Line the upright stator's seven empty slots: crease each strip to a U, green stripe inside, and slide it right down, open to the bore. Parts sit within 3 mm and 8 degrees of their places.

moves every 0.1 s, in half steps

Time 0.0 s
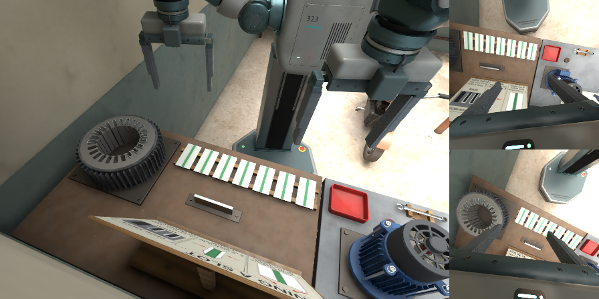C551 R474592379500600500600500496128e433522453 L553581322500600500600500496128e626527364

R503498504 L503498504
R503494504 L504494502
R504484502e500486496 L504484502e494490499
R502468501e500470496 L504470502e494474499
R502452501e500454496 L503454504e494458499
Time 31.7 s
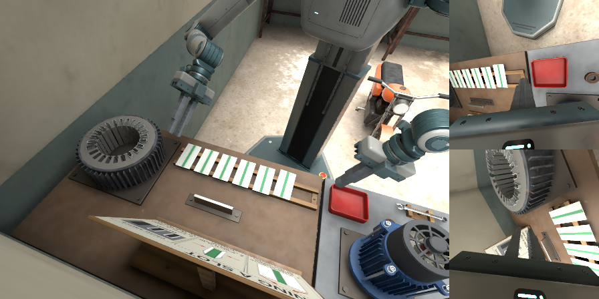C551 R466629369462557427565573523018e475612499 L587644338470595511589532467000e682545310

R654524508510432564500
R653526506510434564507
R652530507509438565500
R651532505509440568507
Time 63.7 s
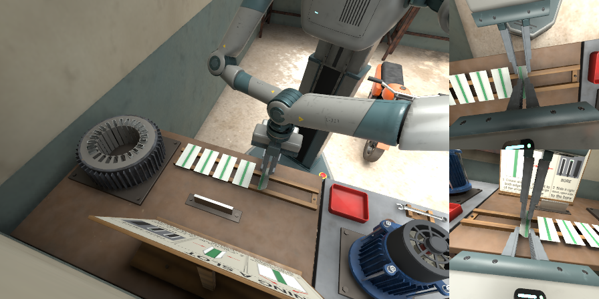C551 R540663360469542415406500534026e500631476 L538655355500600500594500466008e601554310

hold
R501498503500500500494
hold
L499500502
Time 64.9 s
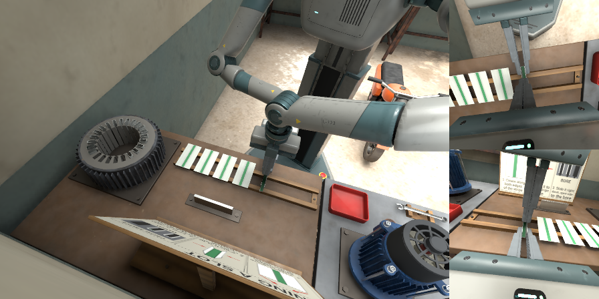C551 R539663360469542415406500534012e500630477 L537657355501600500594499466000e600554311

L502510501
L502506501
hold
hold
hold
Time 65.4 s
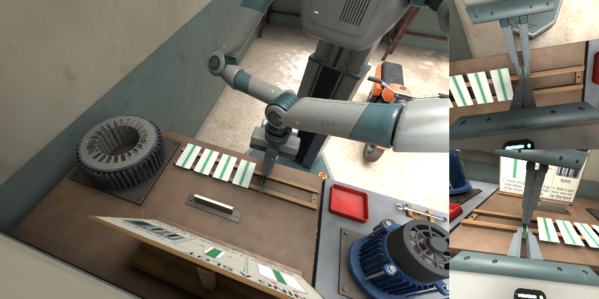C551 R539663360469542415406500534012e500630476 L537658355500600500594500466000e600555311

R502498501500500500495
hold
hold
R502498501
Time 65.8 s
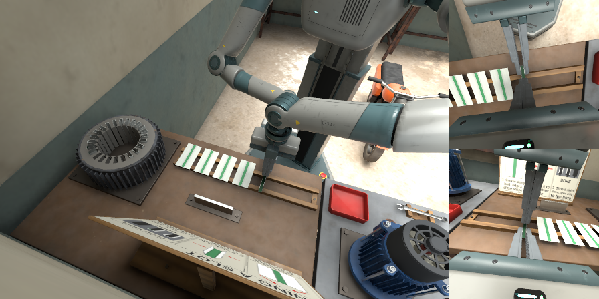C551 R539663360469542415406500534010e500630476 L538658355501600500594499466000e600555311

R502498501500500500496
hold
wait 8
R502498501499498502510
R502498501499498502504
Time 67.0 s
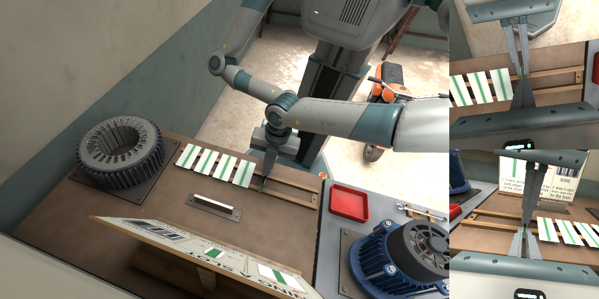C551 R540663360469542415406500534020e500630476 L538658355501600500594499466000e600555311

hold
R499498502500500500500
hold
R499498502500500500497
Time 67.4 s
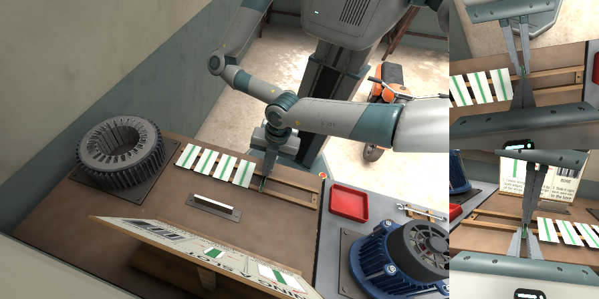C551 R539663360469542415406500534011e500630476 L537658355501600500594499466000e600555311

hold
R502498501500500500497
hold
hold
hold
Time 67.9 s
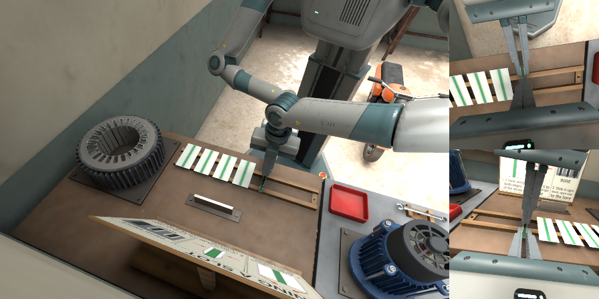C551 R539663360469542415406500534010e500630476 L538658355501600500594499466000e600555311

R502498501500500500503
R502498501500500500504
hold
R501500503500500500496
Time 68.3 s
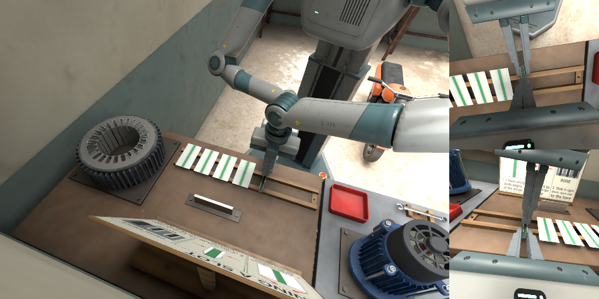C551 R540663360469543415406500534014e500630476 L538658355501600500594499466000e600555311

hold
R502500501
hold
hold
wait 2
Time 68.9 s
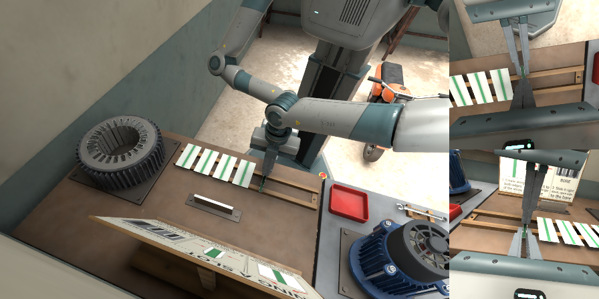C551 R539663360469542415406500534011e500630476 L538658355501600500594499466000e600555311

L502490501503500504500
R502496501 L504476500503500508500
R502490501 L519456494506500519500
R501480503 L535442489508500527500
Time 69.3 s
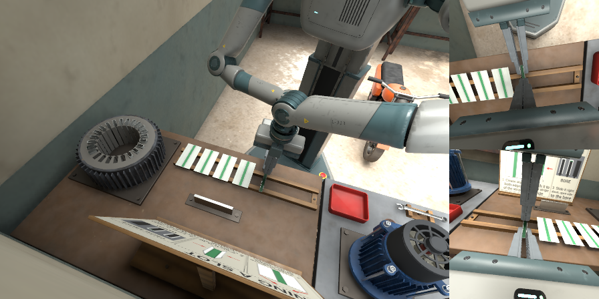C551 R539662360469543415406500534011e500630476 L539654354494600502594506466000e604554309

R503472504 L556440480514500534500
R502468505 L568446477514500537500e670482465
R502470505 L571458476512500533500e666488476
R500476504 L559468481510500528500
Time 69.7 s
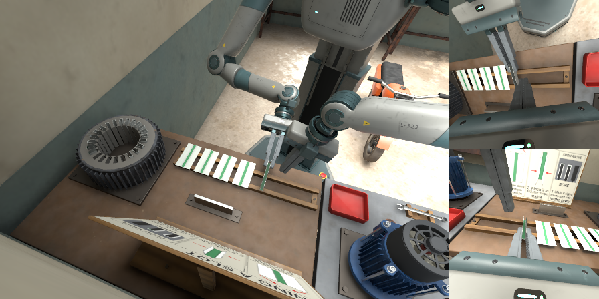C551 R540658361469543415406500534011e499630476 L549646351476597508591525467000e631551303

R500486504 L537482490
L518490496
R499496502498500499500
L501498503
